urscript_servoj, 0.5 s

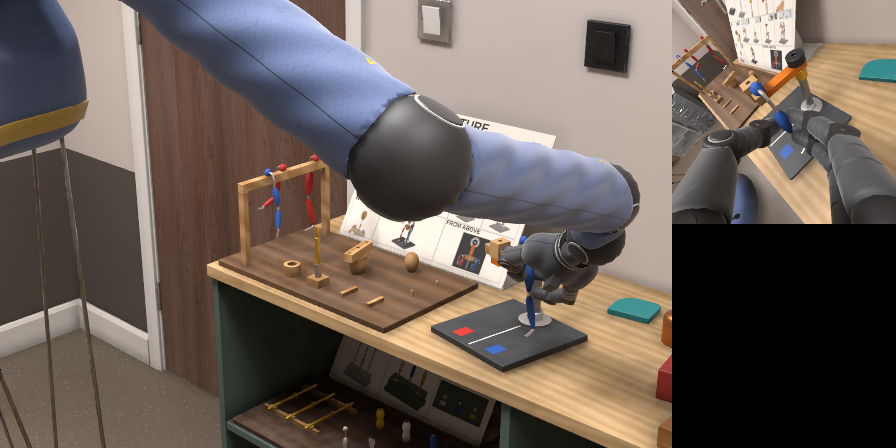R joints -11 65 -6 87 -41 23 153, 653 -592 144, 54 62 -57, 46 -78 -42, 9, tips 0 -15 177, 15 12 179, -15 22 178. Torso joints 920. Base. Camera -769 -1289 825, 75 56 -35, 60 -80 -1
servoj([-0.1935, 1.1368, -0.1110, 1.5222, -0.7144, 0.4100, 2.6785])
rq_move(240)
set_thumb([0.000, -0.015, 0.177])
set_index([0.015, 0.012, 0.179])
set_middle([-0.015, 0.022, 0.178])
set_torso([0.920])
set_base([0.000, 0.000, 0.0000])

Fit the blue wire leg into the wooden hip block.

servoj([-0.1732, 1.1176, -0.1349, 1.5427, -0.6978, 0.3805, 2.6971])
rq_move(255)
set_thumb([0.000, -0.005, 0.173])
set_index([0.015, -0.004, 0.172])
set_middle([-0.015, 0.021, 0.178])
